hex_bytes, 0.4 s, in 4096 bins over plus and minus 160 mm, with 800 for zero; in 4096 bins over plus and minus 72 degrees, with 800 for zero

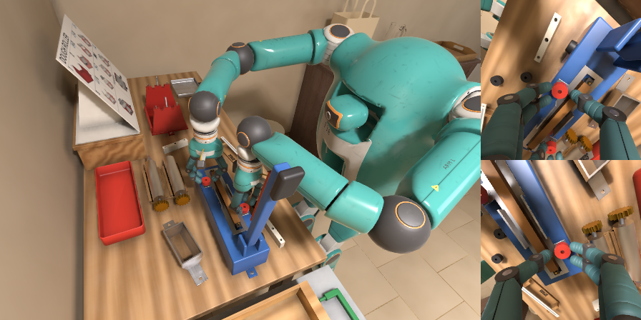R -60 547 520, 0 100 0, -100 0 1, 27, tips 0 -23 145, 12 21 147, -12 22 147. L 49 547 426, -1 100 0, -56 -1 -83, 27, tips 0 23 145, 12 -22 147, -12 -22 147. Base. Camera 654, 5 67 74, 100 -7 0

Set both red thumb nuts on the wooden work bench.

8108058087FB7FECF5C758008008008008008008008008007EF7E980280780AD1BC95800800800800800800800800800800800800
